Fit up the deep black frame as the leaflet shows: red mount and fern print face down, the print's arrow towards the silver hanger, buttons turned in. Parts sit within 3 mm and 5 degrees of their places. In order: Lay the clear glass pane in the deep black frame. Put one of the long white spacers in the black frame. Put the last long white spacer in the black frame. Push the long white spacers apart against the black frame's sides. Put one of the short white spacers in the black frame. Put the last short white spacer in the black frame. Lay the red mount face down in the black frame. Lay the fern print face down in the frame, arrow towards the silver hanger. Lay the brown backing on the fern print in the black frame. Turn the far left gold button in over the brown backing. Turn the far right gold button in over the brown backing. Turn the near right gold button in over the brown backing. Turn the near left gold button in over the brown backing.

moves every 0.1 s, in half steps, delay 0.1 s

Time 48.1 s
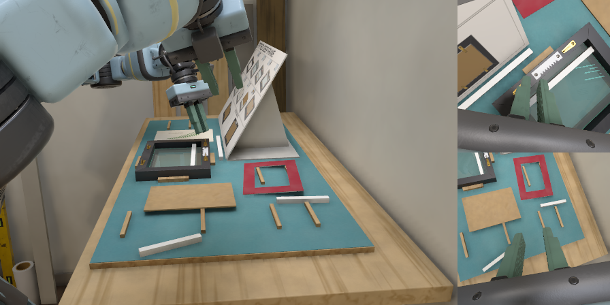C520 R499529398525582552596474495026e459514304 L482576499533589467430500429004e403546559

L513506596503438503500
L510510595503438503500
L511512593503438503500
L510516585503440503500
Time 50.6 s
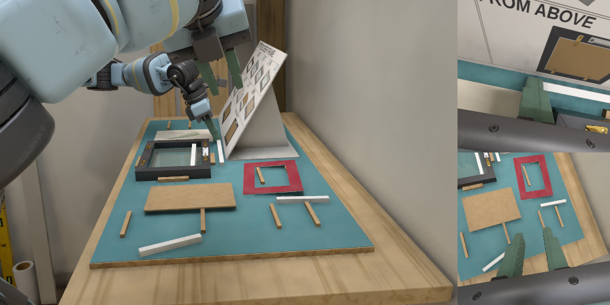C520 R499529398525582552596474495026e459514304 L491590523542591503507500400000e401549559

L504500445
L506500449501498499500
L504500453
L503500462
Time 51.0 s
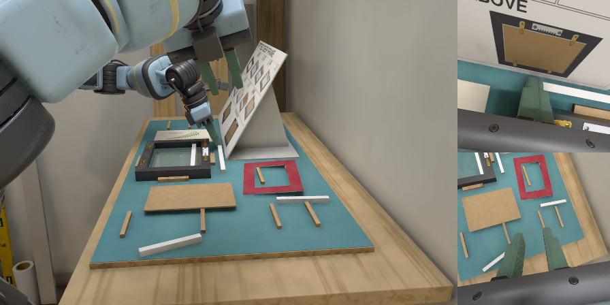C520 R499529398525582552596474495026e459514304 L492591511542591504508500400000e408551555

L502498472
L498486486
L493472498
L485456508
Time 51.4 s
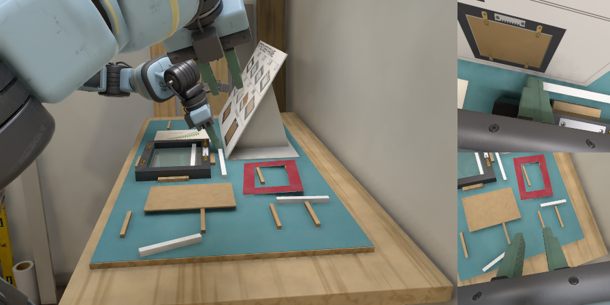C520 R499529398525582552596474495026e459514304 L492589505542591504508501400000e411552553

L477448510
L477450513e485470516
L481462509
L490480504
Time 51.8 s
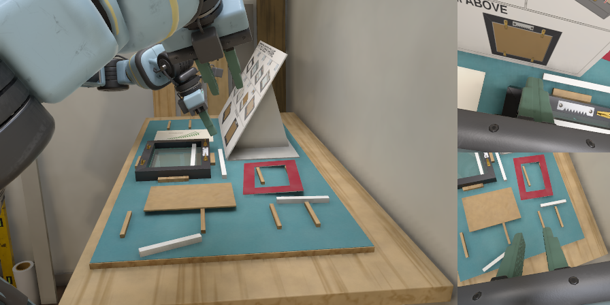C520 R499529398525582552596474495026e459514304 L488579507542590504508501400000e409547556

hold
hold
L500500500
R500500500 L501498499499504499500
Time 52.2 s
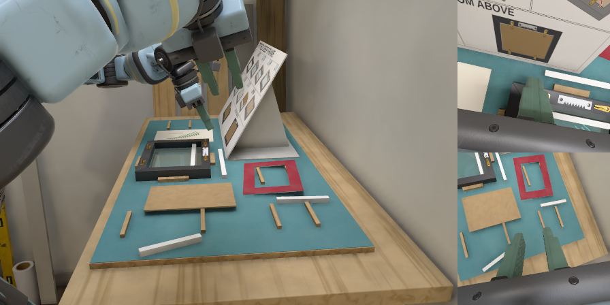C520 R499530398525582552596474495026e459514304 L487577507542591504508501400000e408545556

L503490489499516499500
L507482478499530499510
L512478465499544499507
L512478454499554499508
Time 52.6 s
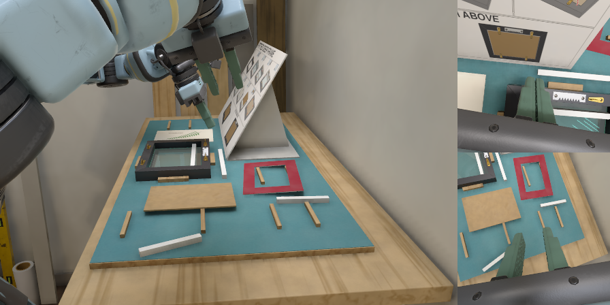C520 R499530398525582552596474495026e459514304 L488574504543590497493500400008e408545556

L513482448500560497500
L513486445499562496504
L513492443497562497500
L513494443496562498507
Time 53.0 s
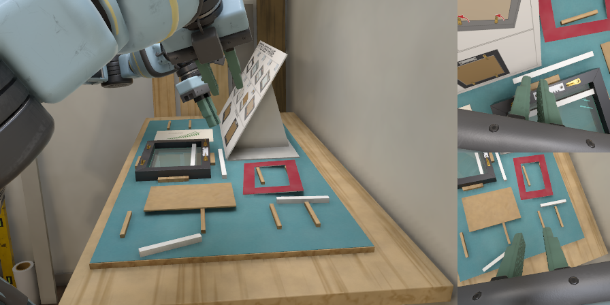C520 R499530398525582552596474495026e459514304 L491570493540589478450500413011e412545554

L513500443496562498500
L512504444497562497500
L510510442497564497500
L509516444496562498500
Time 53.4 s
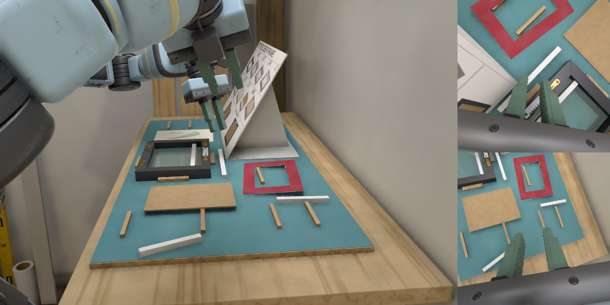C520 R499530398525582552596474495026e459514304 L493571480527588461417500444018e419546549

L509524447496558498500
L507530454496552498500
L503532465497542500500
L501530475500528500500
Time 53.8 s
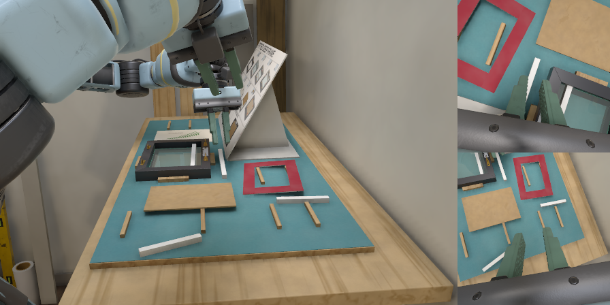C520 R499530398525582552596474495026e459514304 L495576470509587451402500482018e428549540

L499518487500514500500
hold
hold
hold
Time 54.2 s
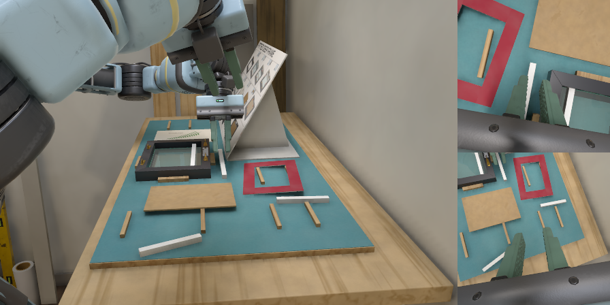C520 R499530398525582552596474495026e459514304 L495579467504586450400500492018e430551537

hold
L504518496
L505538493
L505544490
L503538492
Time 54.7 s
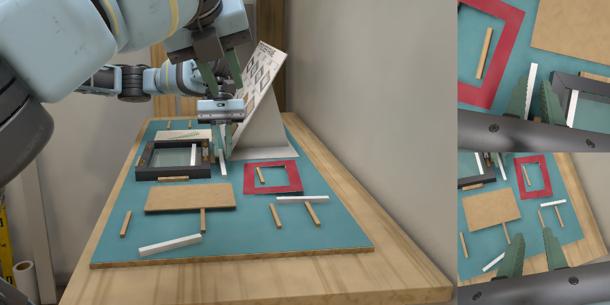C520 R499530398525582552596474495026e459514304 L495583466504586450400500492018e430553536

L502532493
L500524494
L502512496
hold
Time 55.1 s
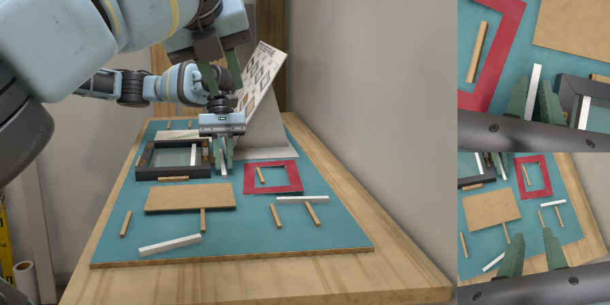C520 R499530398525582552596474495026e459514304 L496590465504586450400500491018e430556535

hold
L499500501500502500482
hold
hold
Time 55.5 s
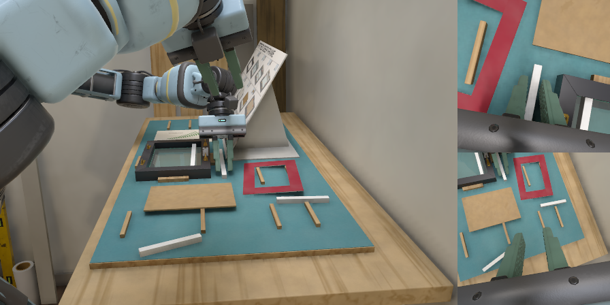C520 R499530398525582552596474495026e459514304 L496590465504586450400500492014e430556535

hold
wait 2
L489476502
L473450506501500499500
L448432511504500499500
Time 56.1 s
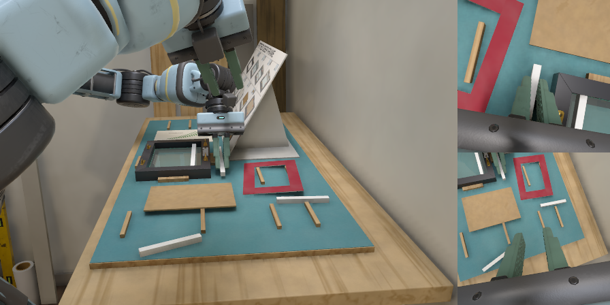C520 R499530398525582552596474495026e459514304 L494587465504587450400500492010e430556536

L424434517504500502500e469466546
L404450519504500502500
L391470517507502502500
L390494512507502502500
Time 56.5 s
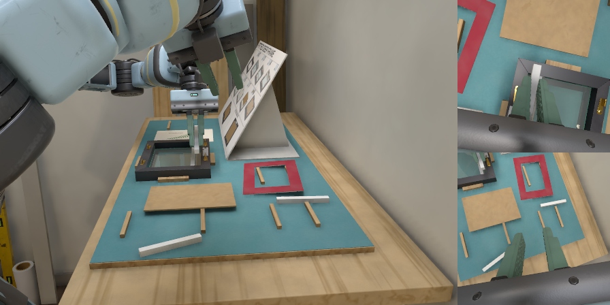C520 R499530398525582552596474495026e459514304 L477575469505588453400501492010e423550545

L398514509507502502500
L419524506
L445522504503502503500
L472514501
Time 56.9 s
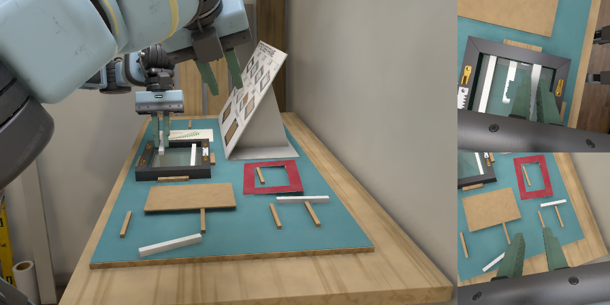C520 R499529398525582552596474495026e459514304 L457578471504590457400501493010e412550553

L492506500501500501500
hold
L500500500
hold
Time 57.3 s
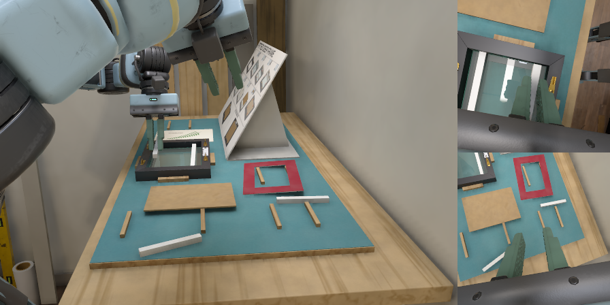C520 R499530398525582552596474495026e459514304 L455579471503591458400500493010e410550554

L500508500
L499518499
L499530499
L501534499
L500528494
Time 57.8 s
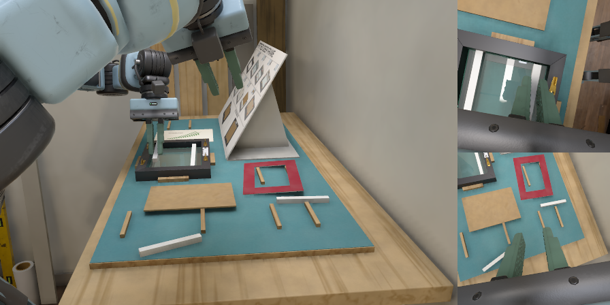C520 R499530398525582552596474495026e459514304 L455583471503591458400500493010e409552554

L500518492
L500512492496500498500
L502510496490500498500
L499510499489500499500
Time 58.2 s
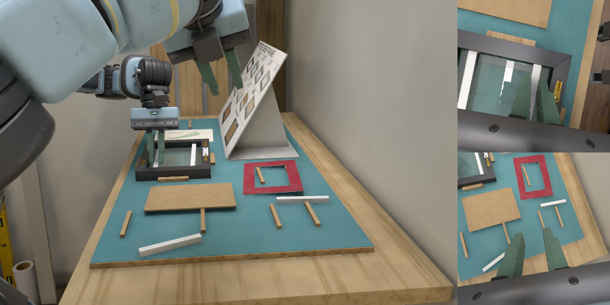C520 R499530398525582552596474495026e459514304 L455587469503590457400500493010e408554554

L500508500489500499510
L500504500494500500509
hold
L500500500500500500500
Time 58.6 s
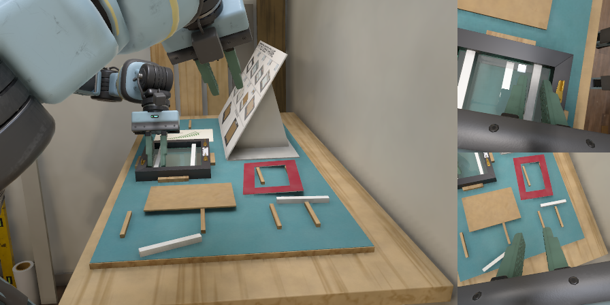C520 R499530398525582552596474495026e459514304 L455589469504587450400500493019e405556555

hold
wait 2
L504484507
L510472518499500501513
L526478541
